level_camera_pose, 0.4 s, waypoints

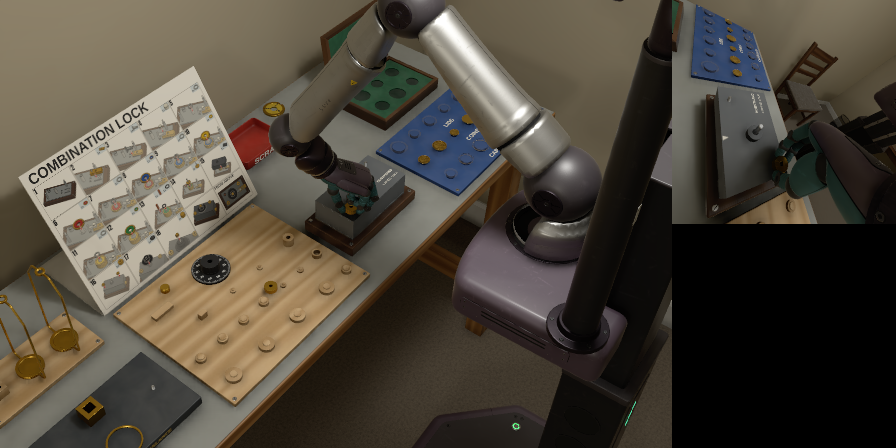R 34 1185 1210, 0 100 1, 99 0 16, 17, tips 14 31 124, 24 62 125, 6 63 125, -10 43 56, -22 42 51. Base. Camera 1272, 0 71 70, 100 0 0
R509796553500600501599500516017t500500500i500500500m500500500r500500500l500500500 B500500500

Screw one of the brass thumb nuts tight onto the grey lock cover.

R509796553500600500570500429002t502518495i498492497m500492497l501499501
